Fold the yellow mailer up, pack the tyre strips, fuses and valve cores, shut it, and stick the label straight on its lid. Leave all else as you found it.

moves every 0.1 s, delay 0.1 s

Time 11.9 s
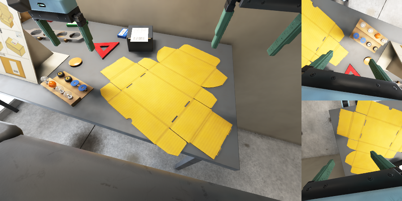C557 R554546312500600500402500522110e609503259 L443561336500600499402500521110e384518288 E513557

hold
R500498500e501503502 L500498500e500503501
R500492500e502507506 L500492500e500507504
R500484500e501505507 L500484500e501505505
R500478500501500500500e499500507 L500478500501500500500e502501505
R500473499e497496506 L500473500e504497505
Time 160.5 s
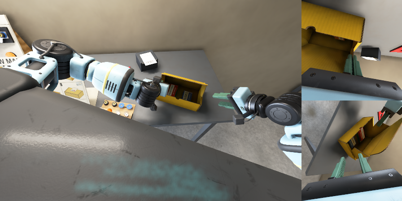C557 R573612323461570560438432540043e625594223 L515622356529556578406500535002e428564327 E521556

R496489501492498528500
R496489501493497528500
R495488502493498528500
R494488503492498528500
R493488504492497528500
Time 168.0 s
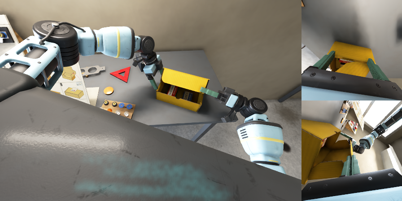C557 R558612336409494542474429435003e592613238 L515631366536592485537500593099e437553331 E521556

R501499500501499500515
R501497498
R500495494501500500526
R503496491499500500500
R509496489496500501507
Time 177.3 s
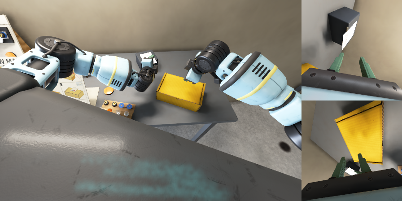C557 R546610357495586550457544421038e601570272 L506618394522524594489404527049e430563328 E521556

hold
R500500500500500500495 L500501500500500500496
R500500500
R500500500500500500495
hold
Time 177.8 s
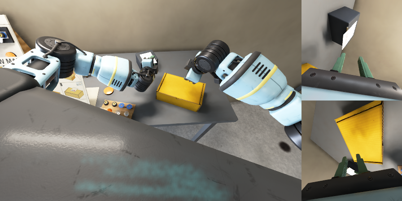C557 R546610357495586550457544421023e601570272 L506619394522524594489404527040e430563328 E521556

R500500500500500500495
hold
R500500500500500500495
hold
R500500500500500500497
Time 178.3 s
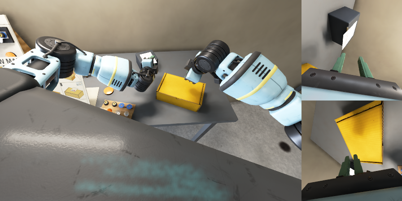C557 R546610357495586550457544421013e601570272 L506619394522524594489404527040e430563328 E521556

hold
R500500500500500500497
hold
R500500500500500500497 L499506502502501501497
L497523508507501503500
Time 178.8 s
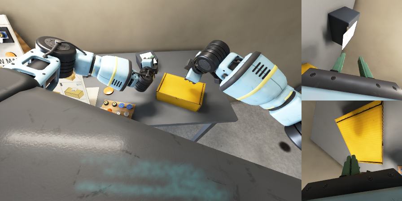C557 R546610357495586550457544421000e601570272 L506619394523524595489404526040e430563328 E521556

L495533513510501504497
L494528515509500504497
L494515516508500503497
L494508515505500502497
L494504513503500502497e507503500
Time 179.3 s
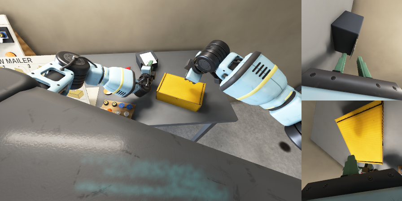C557 R546610356495586550457544421000e601570272 L503630400523511597495401513033e436573325 E521556

L497502507502500501497
L499500502501500500497
L499500500500500500496
hold
L500500500499500500497
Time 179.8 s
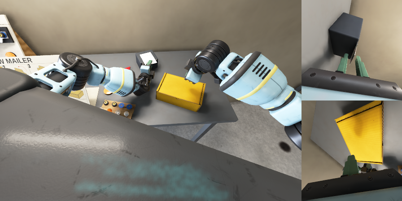C557 R546610356495586550457544421000e601570272 L502631404523508597496401509024e438574325 E521556

hold
L500500500500500500497
hold
L500500500500500500497
hold
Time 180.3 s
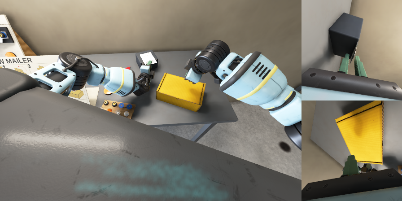C557 R546610356495586550457544421000e601570272 L502631404523509597496401510015e438574325 E521556

L500500500500500500497
hold
L500500500500500500497
hold
L500500500500500500497
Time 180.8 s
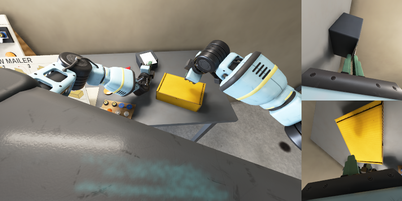C557 R546610356495586550457544421000e601570272 L502631404523509597496401510008e438574325 E521556

hold
L500504500
hold
L500504500499500500497
hold
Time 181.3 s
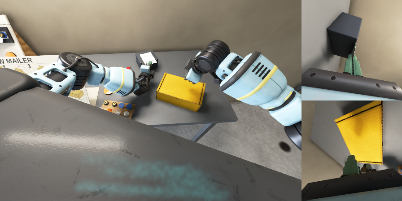C557 R546610357495586550457544421000e601570272 L502630404522508597497400508001e438574326 E521556

hold
L502496496
L504486491
L507470483499501499500
L510461478500503499500e485475506
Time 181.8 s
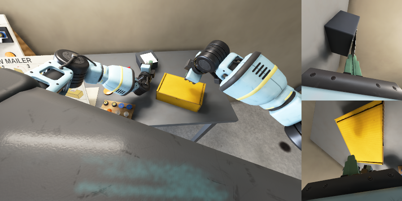C557 R546610356495586550457543421000e601570271 L503626401523509597497401510000e436572325 E521556

L518471471500507500500e490479505
L525486464500512500500e494489502
L530496459500516500500e496496501
L532498456500517500500e499498500
L533501454500518500500e502500500
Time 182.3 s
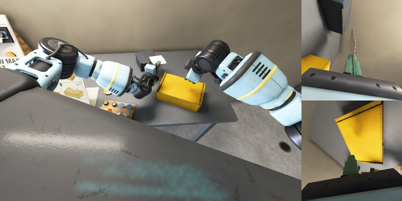C557 R546610356495586550457544421000e601570272 L515615383541509591498401511000e431563328 E521556

L534500454501518500500e505499501
L533501454500518500500e507500501
L533500454500518500500e508500501
L533499453500518500500e510500501
L531502454500518500500e512502501
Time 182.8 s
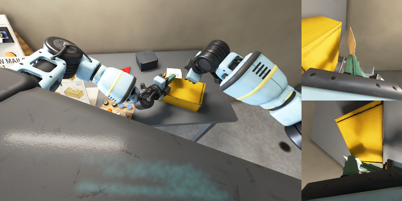C557 R546610356495586550457544421000e601570272 L533615358569509572502401511000e434563328 E521556

L524507463500514500500e512505499
L517512475500510500500e506513496
L509519487500506500500e501522494
L503523495e500522494
L500515500
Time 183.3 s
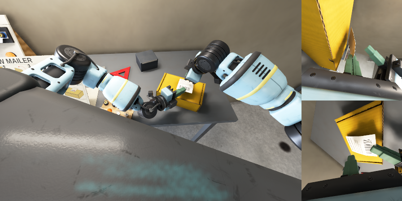C557 R546610356495586550457544421000e601570272 L543621343582509557504401510000e438569327 E521556

hold
hold
hold
hold
hold
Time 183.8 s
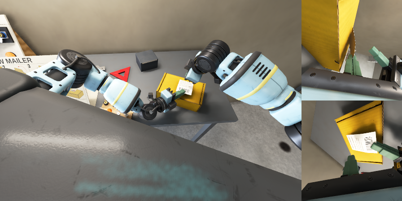C557 R546610356495586550457544421000e601570272 L543624343582509557504401510000e438572326 E521556

hold
L500499501
hold
hold
hold
R504516511 L500504500
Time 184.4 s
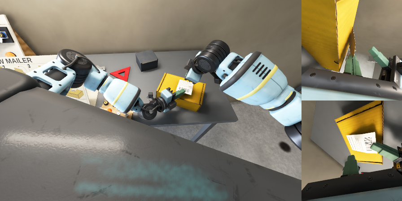C557 R546610356495586550457544421000e601570272 L543624343582509557504401510000e438572326 E521556

R508531521 L500507500500501500500
R509538525500501500500 L501509501500502500500
R509534524 L501507502
R505526515 L500505500500501500500
R502516506
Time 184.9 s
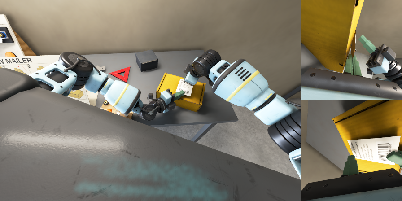C557 R550625366495586550456543421000e594575273 L543627343583509555504401510000e438574325 E521556

R501510502
R500509500 L500500500500500500510
R500506500 L500499500500500500509
L500497499500500500510
L499498497
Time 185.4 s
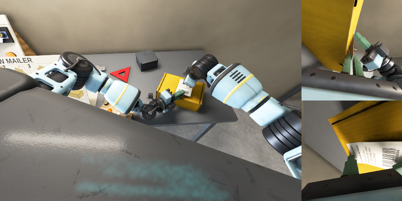C557 R550630368495586551456544422000e592577274 L543627343583509555504401510009e438574326 E521556

L497499494
L494499487e497500500
L492500481499500500497e496501499
L491502478497499501500e494502499
L490504478495499502497e494503499
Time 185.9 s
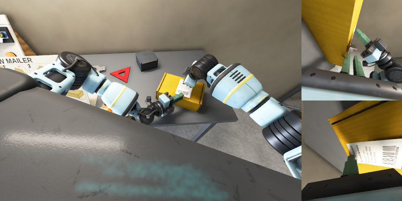C557 R550630368495586551456544422000e592577274 L541626337583510555504401511011e437574326 E521556

L493511484495499502500e497505498
R499503498 L497515493495500502500
R496504491 L501514503
R493504483 L504511510498500501500
R492505478e511504492 L504506508
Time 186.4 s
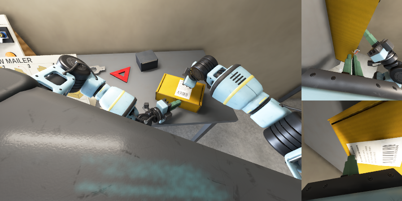C557 R549630365495586551456544422000e593577273 L538633332582517555507402519005e435576324 E521556

R491506476
R490506476 L501501503
R490506476
R490506476
R490506475
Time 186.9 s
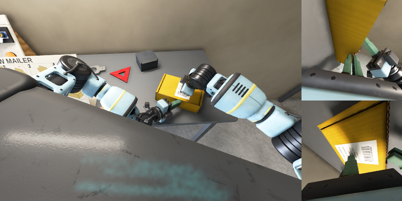C557 R545630355496585553456546423000e599580269 L539633333582517554508402519006e436577324 E521556

R490506475
R491506477
R493506484
hold
hold
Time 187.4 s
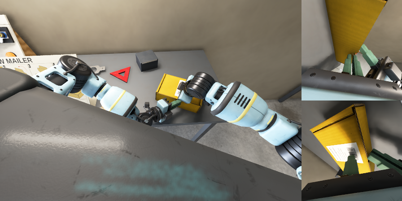C557 R542630346496585553456546423000e601583266 L539634333582518554508402520006e436577324 E521556

hold
R501485498 L497484494499500500521
R505466498498500500519 L491469488497500501534e487479507
R517458498 L481465491494500502500e478470508
R527467494499500500535e524480493 L474471498493500503520e470469504
R535471492 L469475504493500503500
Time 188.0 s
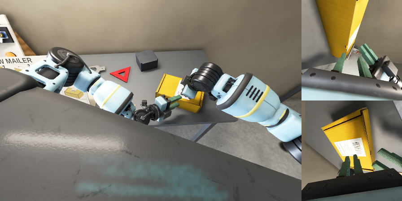C557 R543620345496586551456545422012e605577266 L536625330582520554509403523037e430569326 E521556

R537471492500500501527 L468475507492500503510e454475493
R535475492 L469478506492500503500e455478490
R530478493 L473479505494500502500
R521486495 L481486504496500502500
R512492498 L490493503
